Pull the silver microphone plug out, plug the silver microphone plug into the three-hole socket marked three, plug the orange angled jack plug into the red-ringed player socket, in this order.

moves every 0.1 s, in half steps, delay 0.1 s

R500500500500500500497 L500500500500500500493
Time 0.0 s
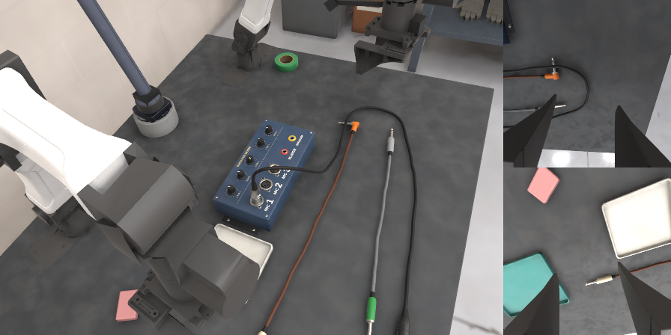C551 R467630301500600500558500582075 L554630422500600500558500581075

R503500508500496498500 L496506496496498498500
R506500522497490494490 L491516491490494497479
R512502547495480486500 L482534479475486494500
R521504577492466477490 L469554465461478489479
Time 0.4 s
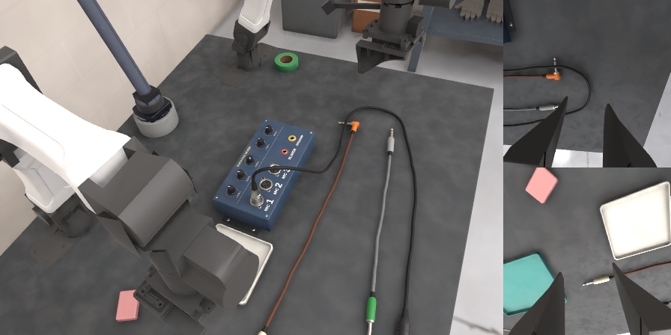C551 R468631303503600499555499583062 L553632420501600496556503583048

R527508602489458471500 L460570455451472486500
R534508615487456471497 L460574453447470487493
R539512621490458473500 L465562461453474488500
R543514625490462475500 L472546472465480491500
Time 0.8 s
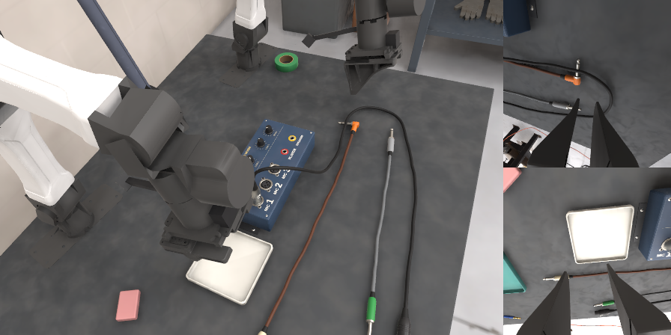C551 R473632322521598496532497595049 L547645412513593466543525587020

R544514617492468481500 L483526483480488496500
R544514611493474485497
R538512589495482488500
R528510564497488492500
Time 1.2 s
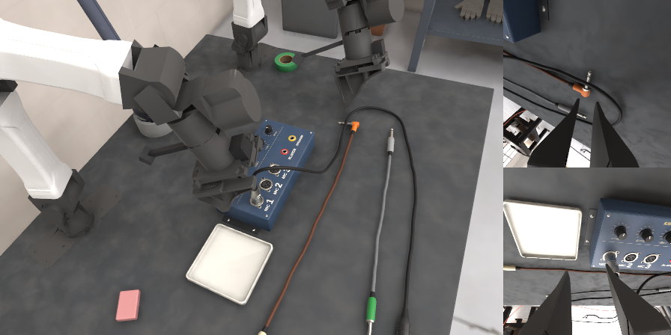C551 R482635344534594497511499599046 L544650409519588456538535586020

R515506537498494496500
R508502517
hold
hold
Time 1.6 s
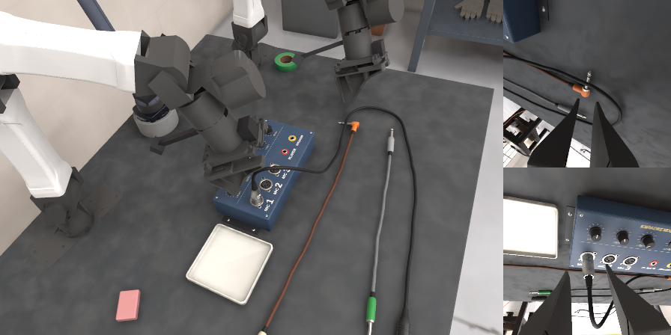C551 R485635350537593497507500600046 L544650410519588456538535586020

R502502500500500500497
R512510497
R522520494502500500494
R532532493504500500500
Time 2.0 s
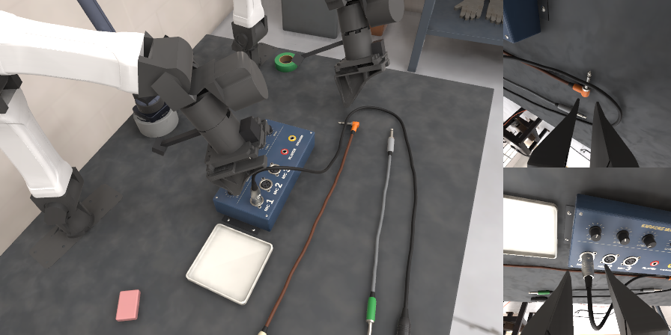C551 R486637350537593498507500600037 L544650410519588456538535586020

R537542491506500501495
R532542493
R524534496
R512520499
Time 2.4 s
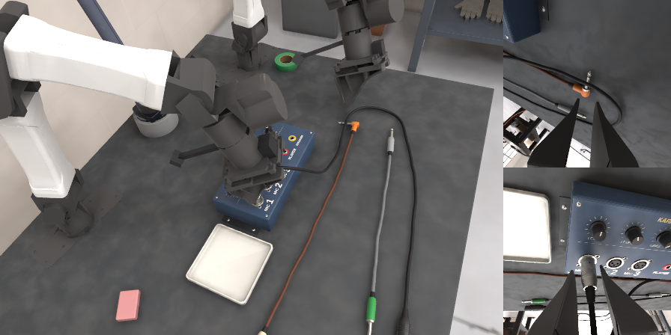C551 R491644349536593500507497600032 L544650410519588456538535586020

hold
hold
R500502500500500500468
hold
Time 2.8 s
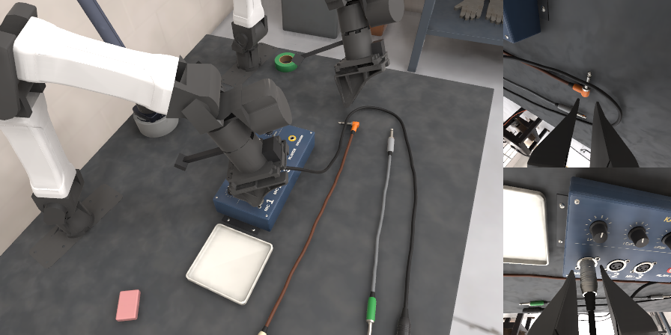C551 R492645349536593500507497600032 L544650410519588456538535586020

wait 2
R502500500
R502492500
R502482500
R500470500
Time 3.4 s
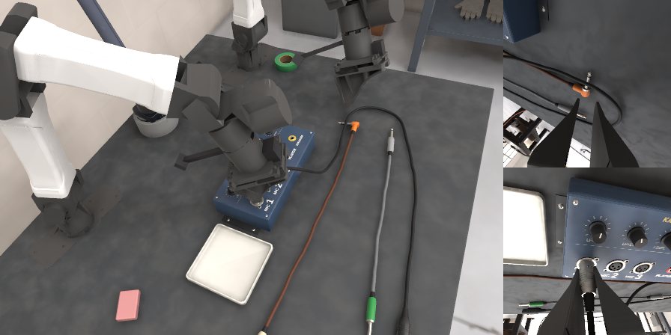C551 R493645349536593500507497600018 L544650410519588456538535586020

R502462500
R507456509
R514458523
R524472548
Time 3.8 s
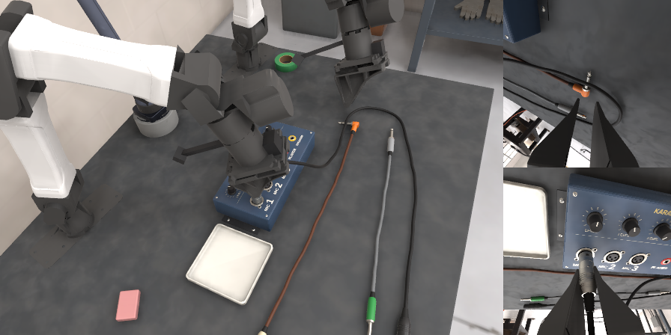C551 R493640350536593500507497600018 L544650410519588456538535586020

R534490567
R536502573
R534508567
R524516546
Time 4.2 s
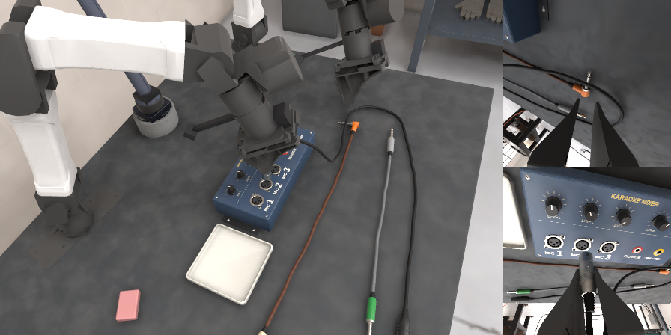C551 R498637361536593500507497600018 L544650410519588456538535586020

R514520523
R507514507
hold
R502502500
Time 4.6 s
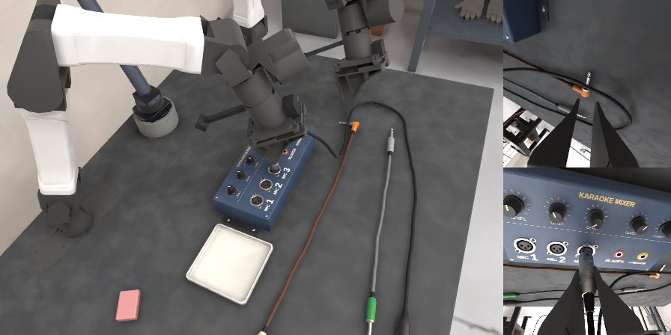C551 R501640367536593500507497600018 L544650410519588456538535586020

hold
hold
R502502500
R500504502
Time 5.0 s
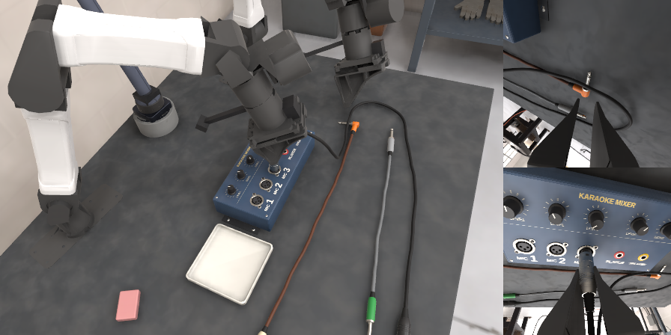C551 R501640367536593500507497600018 L544650410519588456538535586020

R500510502
R502514500
R502516500
R502522500
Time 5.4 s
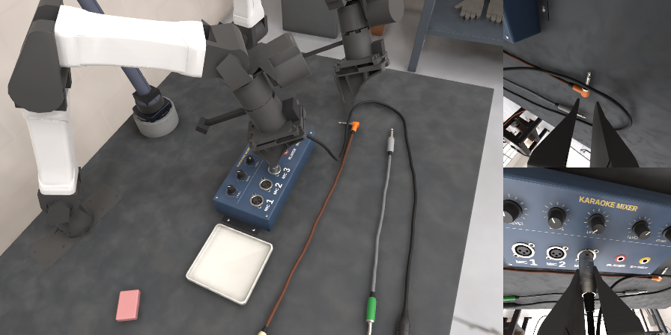C551 R501641367536593500507497600018 L544650410519588456538535586020

R504534500
R502536500
R502532500
hold
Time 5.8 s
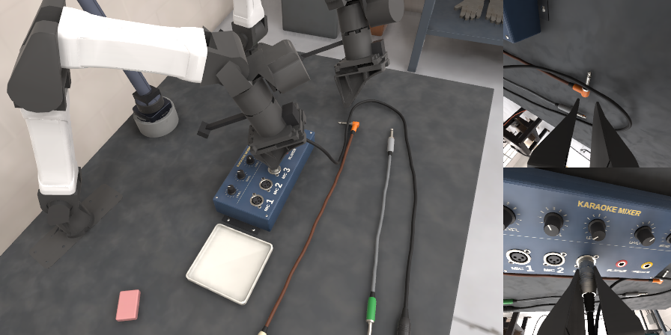C551 R501645367536593501507497600018 L544650410519588456538535586020

R502510498
R502498498
R502496500
hold
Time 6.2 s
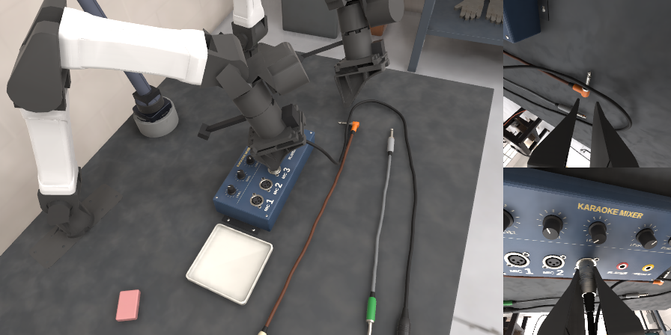C551 R501645367537593500507497600018 L544650410519588456538535586020

hold
L512506495509496507490
L523514490517492515480
L533524487515492513500
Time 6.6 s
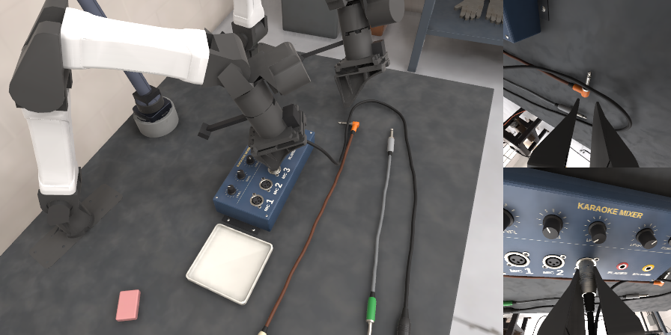C551 R501645367536593500507497600018 L544650409518589458537534587012

L531534489
L515540493
L502542498502500500500
L482530506
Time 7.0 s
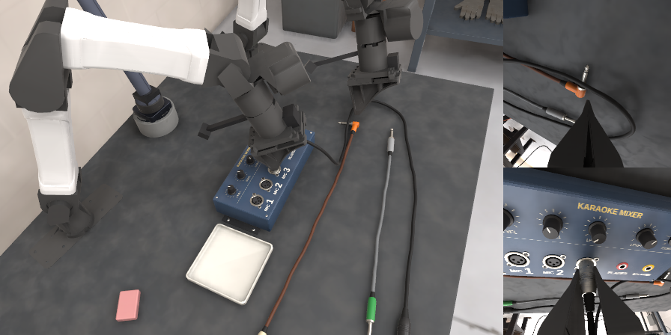C551 R501645367536593500507497600018 L549655407514592464532530590000

L463516511
L447506517
L441502519
L445500519
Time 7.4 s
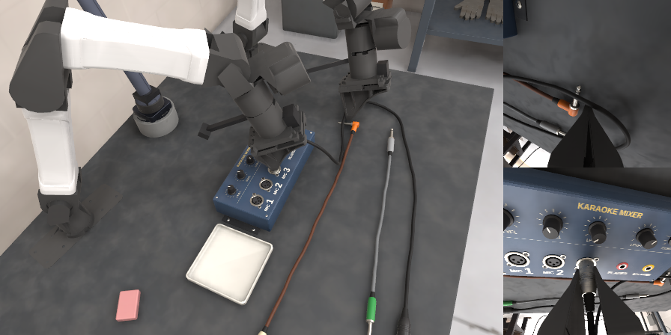C551 R501645367536593500507497600018 L544659409514593465532529590000

L455496516500500500510
L478482506
L503470494500500500512
L523462488
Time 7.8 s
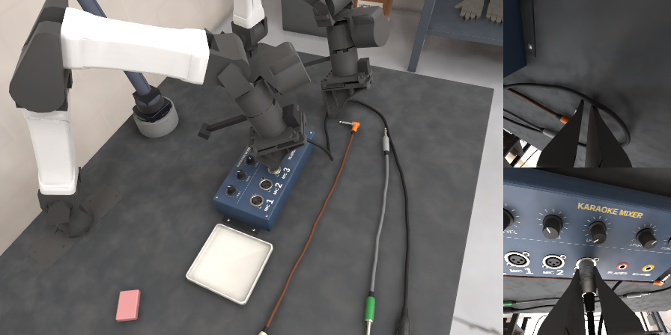C551 R501645367536593500507497600018 L536658411514592464532530590010

L529462485
L521474490
L510488495
hold
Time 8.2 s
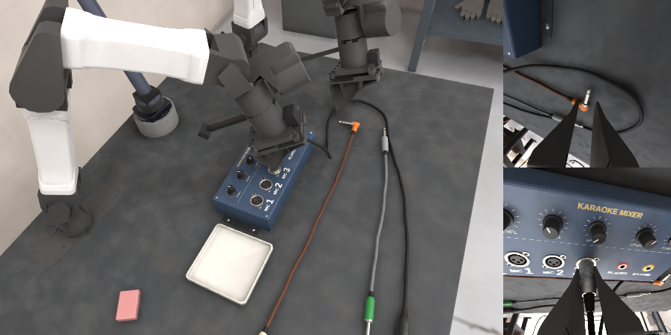C551 R501645367536593500507497600018 L540652409514592465532530590021

hold
L504510496500500502497
L507520489
L509528485500500504500
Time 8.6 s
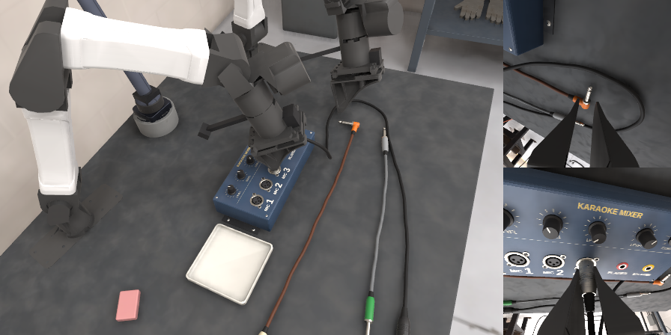C551 R501645367536593500507497600018 L541652409514593465532529590018

L511530485
L507528487
L505522490500500500497
L501516488
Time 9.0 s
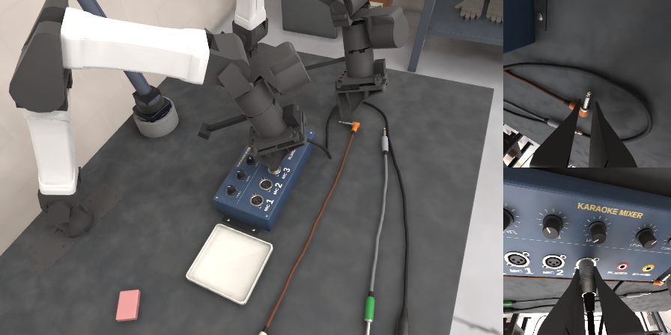C551 R501645367536593500507497600018 L542657406513593465531530590018

L499510490500500500495
L499508492
L500508496
L500506496500500500491
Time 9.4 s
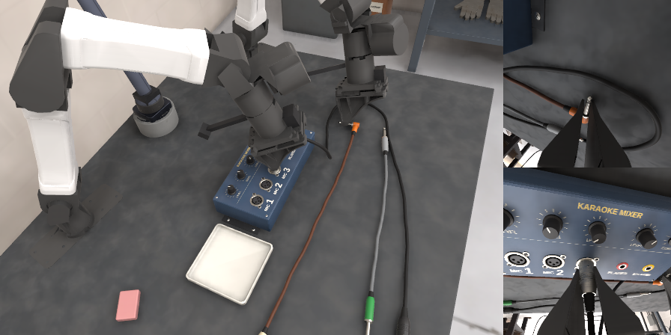C551 R501645367536593500507497600018 L542659405512593465532529590009

hold
hold
hold
R502498500500500500514
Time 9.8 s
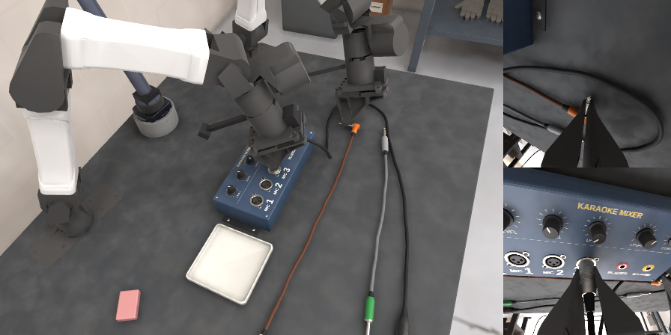C551 R501645367536593500507497600018 L542660404512593465532530590005

hold
hold
hold
R498494500500504502500 L500500500501502494500
R496482500504510504500 L500490500504506482500
